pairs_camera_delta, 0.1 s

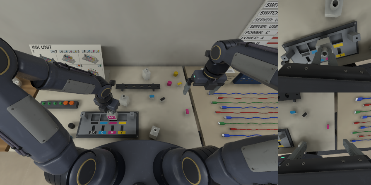R 267 -4 576, 0 54 84, 100 0 0, 110. L -151 101 685, 0 54 84, 92 32 -21, 18. Base. Head 0 57. Camera 1544, 0 -54 -84

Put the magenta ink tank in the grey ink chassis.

R: position x=+0 y=+0 z=+0 rotation rx=-0.1 ry=+0.0 rz=+0.0 | L: position x=+0 y=+1 z=+1 rotation rx=+0.0 ry=-0.3 rz=+0.0 grip=-18 | base forward=+0 left=+0 turn_left=+0.0
